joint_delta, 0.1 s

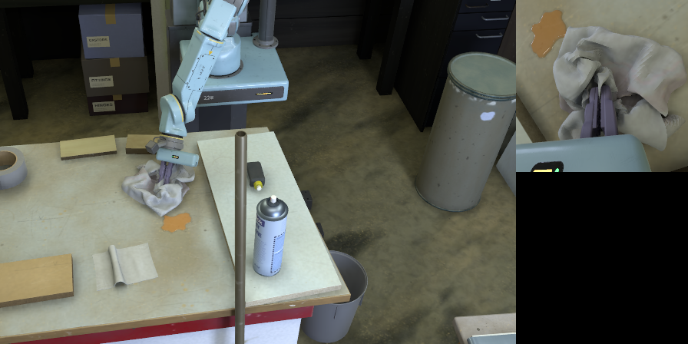R joints 1 48 -28 117 141 30 37, 594 -225 880, 59 -27 -76, -42 -91 0, 2. Torso joints 541. Base. Camera 1818 -280 2034, -72 18 -67, 19 98 6

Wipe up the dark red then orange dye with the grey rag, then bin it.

R476472476547505529474498 B500500500
